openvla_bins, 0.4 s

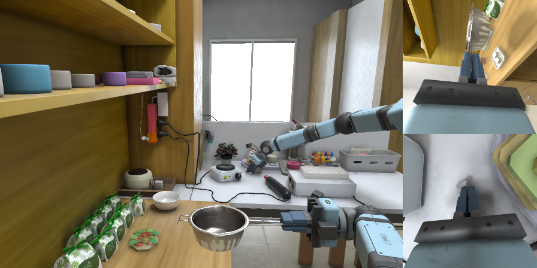R 282 202 1605, -41 76 51, 65 -15 74, 2. L 192 197 640, -100 1 10, 3 98 20, 4. Camera 535, 0 -98 -20

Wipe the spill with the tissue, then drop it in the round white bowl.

163 129 123 128 128 128 0 128 128 127 128 128 128 0
